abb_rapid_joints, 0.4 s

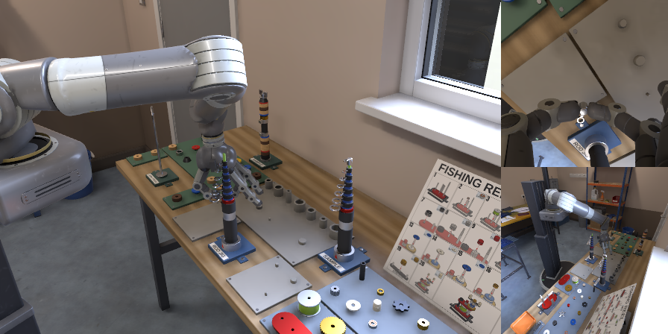R joints 54 83 61 110 103 -72 -47, 556 -48 70, 4 -5 -100, 56 -82 6, 7, tips 0 -18 157, 30 105 171, 0 13 160, -30 105 172. Torso joints 894. Base. Camera -266 -850 763, 68 57 -46, 63 -78 -4
MoveAbsJ [53.8,82.6,61.1,110.0,103.1,-72.1,-47.4], vmax, fine, tool0;
g_MoveTo 7.5;
Set_thumb [0.0,-17.8,157.3];
Set_index [30.3,105.1,171.2];
Set_middle [0.0,13.0,159.6];
Set_ring [-30.3,104.6,172.4];
Set_torso [893.7];
Set_base [0.0,0.0,0.0];

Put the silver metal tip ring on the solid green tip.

MoveAbsJ [58.8,71.0,68.5,115.6,117.4,-75.9,-42.1], vmax, fine, tool0;
g_MoveTo 0.0;
Set_thumb [0.0,-15.1,156.3];
Set_index [30.3,99.3,174.7];
Set_middle [0.0,8.4,157.6];
Set_ring [-30.3,109.3,168.7];
Set_torso [895.1];
